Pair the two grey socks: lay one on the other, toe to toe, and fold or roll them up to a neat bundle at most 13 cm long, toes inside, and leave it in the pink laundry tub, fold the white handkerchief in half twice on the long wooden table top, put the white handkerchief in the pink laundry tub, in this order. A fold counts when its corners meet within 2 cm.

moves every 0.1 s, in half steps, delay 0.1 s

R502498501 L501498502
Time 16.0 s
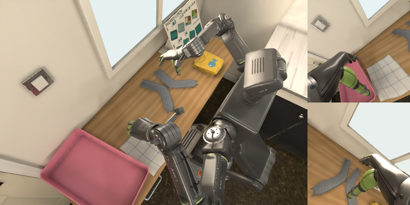C559 R521672406500600500420500561096t515488623i521606624m504606625r487607622l472604602e588638450 L490662310500600500580500440096t515512623i521394624m504394625r487393622l472396602e539651237

B497496500
B490485500
B481472500
B475464500
B475465500
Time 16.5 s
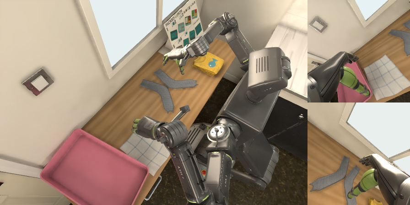C559 R529673409501600500420501561096t515488623i521606624m504606625r487607622l472604602e596638453 L498663314500600500580500440096t515512623i521394624m504394625r487393622l472396602e546651240

B481473500
B491487500
L481508494
hold
hold
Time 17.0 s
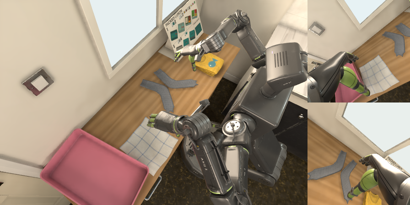C559 R541672413500600500420500561096t515488623i521606624m504606625r487607622l472604602e608638456 L510662317500600500580500440096t515512623i521394624m504394625r487393622l472396602e560651244

hold
hold
R507498504
hold
hold
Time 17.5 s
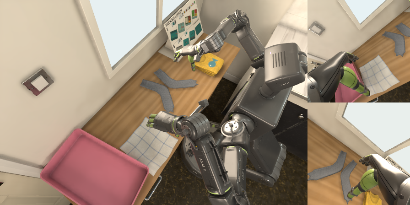C559 R542672413500600500420500561096t515488623i521606624m504606625r487607622l472604602e609638457 L510662317500600500580500440096t515512623i521394624m504394625r487393622l472396602e559651244

hold
R518500518500498500500
R535500535500496500500
R552500551500494500500
R565502563500492500500
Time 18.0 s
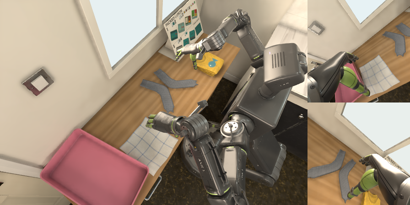C559 R546673417500600500419500559096t515488623i521606624m504606625r487607622l472604602e612639460 L510662317500600500580500440096t515512623i521394624m504394625r487393622l472396602e559651244

R577502577500492500500
R588502589500490500500
R593504594500490500500
R594504597500490500500
R596504597501488498500
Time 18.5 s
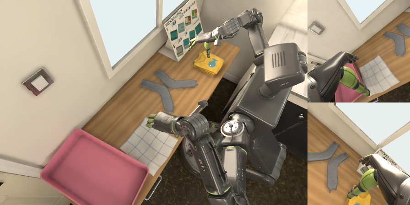C559 R568674440499600500414500552096t515488623i521606624m504606625r487607622l472604602e640648476 L510662317500600500580500440096t515512623i521394624m504394625r487393622l472396602e559651244

R593504594501488498500
R588504591501490498500
R582502583500490500500
R573502576500492500500
R564502567501492498500
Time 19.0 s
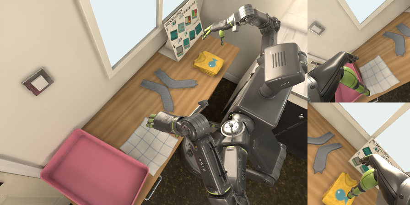C559 R592675465499600500409499542096t515488623i521606624m504606625r487607622l472604602e675662478 L510662317500600500580500440096t515512623i521394624m504394625r487393622l472396602e559651244

R554502556501494498500
R545502547500496500500
R535502537500496500500
R525502528
R512500516501498498500
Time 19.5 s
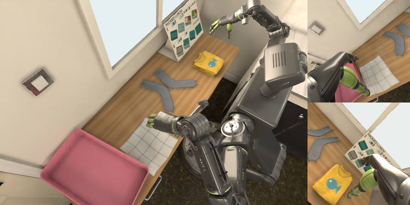C559 R605676478499600500407500538096t515488623i521606624m504606625r487607622l472604602e690668472 L510662317500600500580500440096t515512623i521394624m504394625r487393622l472396602e559651244

hold
hold
R498500499
R500500500
L499500502
L497504503502504499500
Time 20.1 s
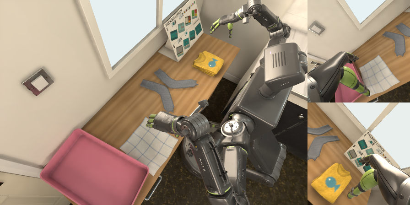C559 R606676479500600500407500537096t515488623i521606624m504606625r487607622l472604602e692669472 L510662317500600500580500440096t515512623i521394624m504394625r487393622l472396602e559651244

L493508508504508495500
L490512512506512493500
L487518517506516493500
L485522523509520492500e462538510
L485526531511526491500e454546514
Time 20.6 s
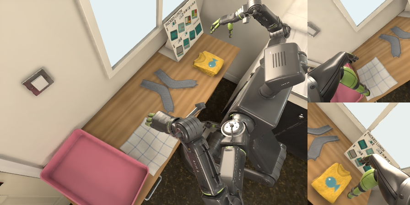C559 R606676479500600500407500537096t515488623i521606624m504606625r487607622l472604602e692669472 L509665320504600504575500433096t515512623i521394624m504394625r487393622l472396602e555655244

L484528539511530491500e448548520
L486530546511534491500e444548527
L487532557514538489500e442548535
L492534569515540492500e439548543
L496534578515544492500e436548554
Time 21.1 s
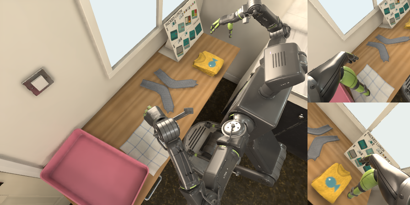C559 R606676479500600500407500537096t515488623i521606624m504606625r487607622l472604602e692669472 L505673332515598512552502414096t515512623i521394624m504394625r487393622l472396602e541668251

L501532588514548494500
L511530597514550496500e434536576
L521530604513554498500e441520581
L530522609514554502500e445518588
L539520614513554504500e447512601
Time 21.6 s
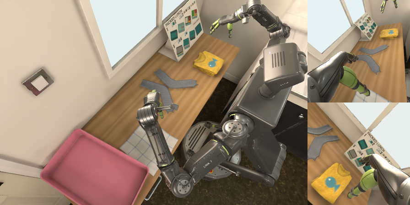C559 R606676479500600500407500537096t515488623i521606624m504606625r487607622l472604602e692669472 L507683357527595514508512401096t515512623i521394624m504394625r487393622l472396602e522680270

L549520615511554505500e454504605
L560518614511556505500e461498611
Re503496497 L568514608510554507500e471494612
L574514601509552511500e481488615
L579514592509550513500e490478605
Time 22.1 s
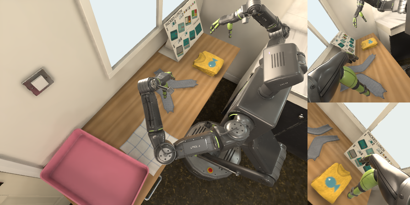C559 R606676479501600500407501537096t515488623i521606624m504606625r487607622l472604602e692669472 L522688388528596508456520413096t515512623i521394624m504394625r487393622l472396602e510681300

L581516585509548513500e497472601
L580516574506546514500e505470597
Re500500500 L579516565504544516500e511468595
L573518555504540516500e518468587
L568518545504536514500e521468577
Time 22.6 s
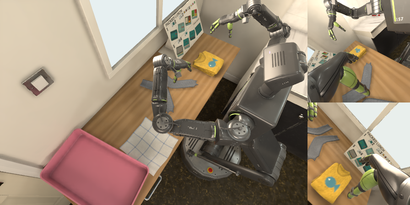C559 R606676480500600500407500537096t515488623i521606624m504606625r487607622l472604602e692668472 L542694411517598502419515443096t515512623i521394624m504394625r487393622l472396602e510673329

L560518537502530513500e522472565
L554516530502526513500e523476557
L545516524503524511500e522478546
L536512519502520509500e520480537
L528510512502514509500e518486532
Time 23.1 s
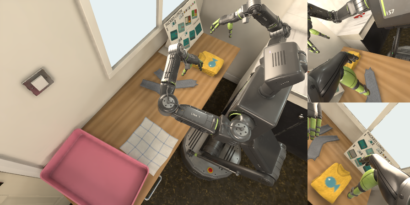C559 R606676480500600500407500537096t515488623i521606624m504606625r487607622l472604602e692668472 L558699422505600500405504469096t515512623i521394624m504394625r487393622l472396602e516666347

L519506506500510506500e513490520
L512502503501506502500e507492511
hold
hold
L499498496500500500500
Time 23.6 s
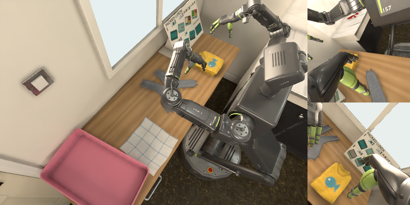C559 R606676480500600500407500537096t515488623i521606624m504606625r487607622l472604602e692668472 L562701425500600500403500477096t515512623i521394624m504394625r487393622l472396602e519663352

L501498496
hold
L501498498
L501502498t500491501i500509501m500509500r500510500l500507504
L504510501500502500500t500489501i500512501m500512500r500512500l500509505
L505516504500504500500t500486501i500513500m500512500r500512500l501509504
L507520504500504500500t500488500i500511500m500512500r500512500l501510504
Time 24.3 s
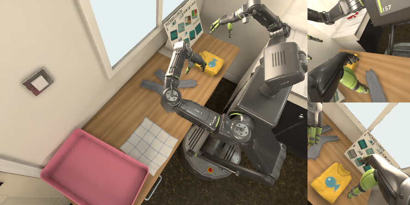C559 R606676480500600500407500537096t515488623i521606624m504606625r487607622l472604602e692668472 L562702425500600500402500478087t515504624i521403626m504402625r488402622l472401605e519664352

L509522505500506500500t500488500i500512500m500512500r500512500l500508502
L510528507502506501500t500488500i500513500m500512500r500512500l500509502
L510534507502506501500t500497500i500501500m500501500r500506500l500506500
L510536509500508500500t500487499i500505500m500503500r500505500l500506500
L512536510500508500500t500497500i500503500m500505500r500503500
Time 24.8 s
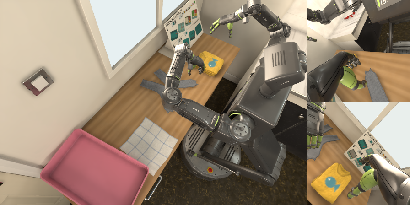C559 R606676480500600500407500537096t515488623i521606624m504606625r487607622l472604602e692668472 L564710428500600500401500483053t515488625i521420625m504418625r488419622l473416609e520668356

L512536508500506500500t500497500m500505500l500503500e510518515
L512538508500506500500t500497500i500503500m500501500e511516518
L512536508502508501500t500501500i500501500m500501500e511518518
L510538507502506501500i500499500e511522514
L507538506501504498500i500499500e509524511
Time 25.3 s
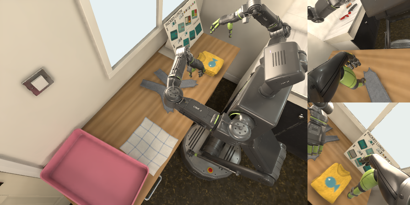C559 R606676480500600500407500537096t515488623i521606624m504606625r487607622l472604602e692668472 L568721431500600500400500490044t515481624i521424625m504421625r488422622l472420609e523674360

L505534504501504498500m500501500e508520509
L506536502e507518506
L506534502502502501500
L504530501
L501526498
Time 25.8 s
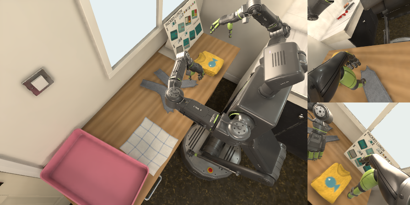C559 R606676480500600500407500537096t515488623i521606624m504606625r487607622l472604602e692668472 L569731432500600500400500494045t515483624i521423625m504423625r488422622l472420609e525679363

L501524498500500500500
L501524498
L501518498
L501514498
L501512498
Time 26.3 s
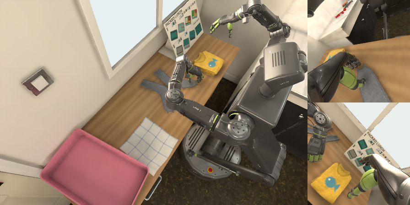C559 R606676480500600500407500537096t515488623i521606624m504606625r487607622l472604602e692668472 L569738432500600500400500494045t515483624i521423625m504423625r488422622l472420609e526684363

L501510498
hold
hold
hold
Lt500495500i500505500m500505500r500505500l500505500
hold
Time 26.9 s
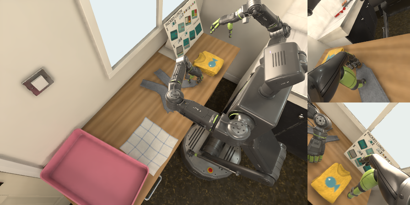C559 R606676480500600500407500537096t515488623i521606624m504606625r487607622l472604602e692668472 L569740433500600500400500494046t515484624i521423625m504423625r488422622l472420609e526685363

Li500505500m500505500r500505500l500505500
Lt500495500i500505500m500505500r500505500l500505500
Li500505500m500505500r500505500l500505500
Lt500499500i500505500m500505500r500505500l500505500
Lt500501500i500505500m500505500r500505500l500505500
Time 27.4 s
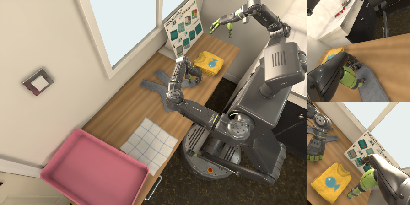C559 R606676480500600500407500537096t515488623i521606624m504606625r487607622l472604602e692668472 L569740433499600500400500494035t515481624i521431625m504431625r488430622l472429609e526685363

Li500505500m500505500r500505500l500505500
Li500505500m500505500r500505500l500505500
Li500506500m500505500r500505500l500505500
Li500506500m500505500r500505500l500505500
Li500506500m500506500r500505500l500505500
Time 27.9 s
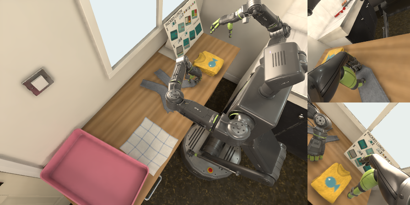C559 R606676480500600500407500537096t515488623i521606624m504606625r487607622l472604602e692668472 L569740433500600500400500494028t515482624i521439626m504439626r488438622l472436609e526685363

Li500506500m500506500r500505500l500505500
Li500506500m500506500r500506500l501506500
Li500506499m500506499r500506500l501506500
Li500507498m500506499r500506500l500506500
Lm500505500r500506500l500505500
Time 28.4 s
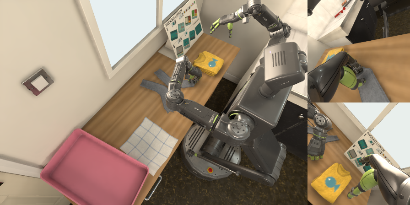C559 R606676480500600500407500537096t515488623i521606624m504606625r487607622l472604602e692668472 L569740433500600500400500494018t515481624i521448626m504448626r488446622l473445609e526685363

Lt500491500i500501500m500500499r500505500l500504500
Lt502477496i499507498m500503498
Lt503463489i498514494m501507496
L499496498498500499500t504463485i498518491m501510496
L492476498494500498500i497519490m501510496
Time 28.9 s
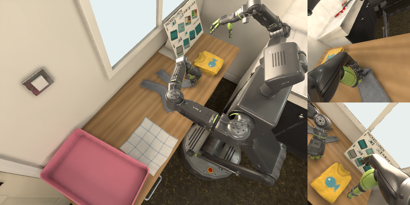C559 R606676480500600500407500537096t515488623i521606624m504606625r487607622l472604602e692668472 L569740433500600500400500494000t515468623i521454624m505454623r488453622l472451609e526685363

L484452497490502499500t504468486
L477430500485500500500e510458515
L471418500485498500500t504467485e510448515
L465408504488494499500m502507496e510450515
L462402508492486498500e507452511
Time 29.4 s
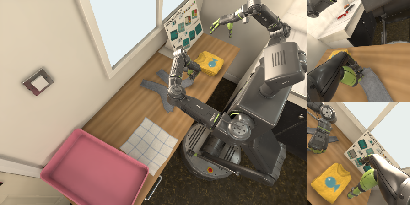C559 R606676480500600500407500537096t515488623i521606624m504606625r487607622l472604602e692668472 L564726433500600490400500493000t515466623i521453624m503456624r488453622l472451609e528677366

L459402513497478497500t504467485e502450499
L456406516503472497500e497450489
L455406518509468498500
L456408520511464497500
L456406522513462498500
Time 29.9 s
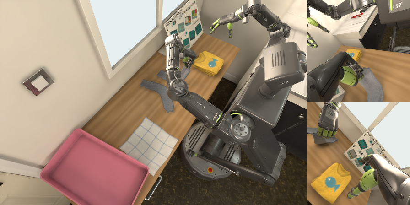C559 R606676480500600500407500537096t515488623i521606624m504606625r487607622l472604602e692668472 L553700437506599491404503472000t515466623i522453625m504455624r488453622l472451609e527663364

L458408523513462498500
L458408523513462498500
L454410522511462497500e507452490
L450412521512460495500
L439422515511454493500
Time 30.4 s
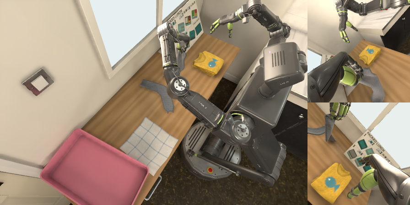C559 R606676480500600500407500537096t515488623i521606624m504606625r487607622l472604602e692668472 L540675445509599506421511440000t514465623i522453625m504455625r488453622l472451609e527652360

L421448506506446485500
L407472497503440476500
L400492491502438471500
L400500487501436469500e467510449
L402504486501436469500e470506452
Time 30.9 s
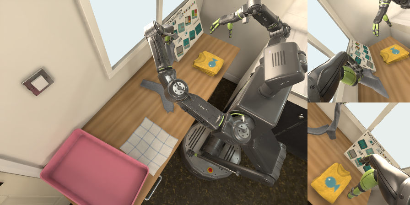C559 R606676480500600500407500537096t515488623i521606624m504606625r487607622l472604602e692668472 L518663447519596519464525410000t514465623i522453625m504454625r488453622l472451609e522649352

L406502487500438471500e478506460
L414504487500444473500e484506470
L420504487499450477500e490502478
L430504490500458479500e496500486
L442502491501464484500e497500491
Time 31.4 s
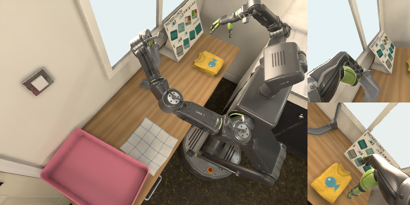C559 R606676480500600500407500537096t515488623i521606624m504606625r487607622l472604602e692668472 L494664444530589533524527407000t513465623i522453625m504454625r488453622l472451609e517651341

L457500491500472487500
L471500493500480492500
L487500496501490496500
L497498497
hold
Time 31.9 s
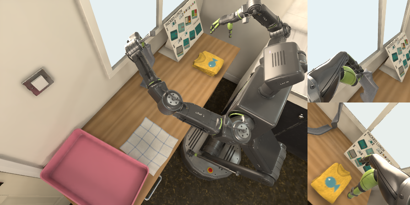C559 R606676480500600500407500537096t515488623i521606624m504606625r487607622l472604602e692668472 L483665442531586541547524415000t513464623i522453625m504453625r488453622l472451609e516651340

hold
hold
hold
L502496494
L502494492
